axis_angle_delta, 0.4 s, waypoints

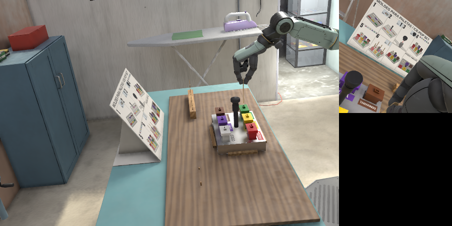R 489 234 221, 10 2 -99, 97 22 10, 0, tips 19 48 148, 22 64 150, 8 54 76, -14 52 67. Base. Camera 205 1487 724, 41 -80 -44, -91 -40 -12

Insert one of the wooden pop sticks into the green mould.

position: 0.0 0.1 -0.4; rotation: 0.12 0.08 -0.99 11.8; thumb: 0.1 0.8 -0.2; index: 0.1 -0.8 -0.3; middle: 0.0 0.0 0.0; ring: 0.0 0.0 0.0
base: 0.0 0.0 0.0
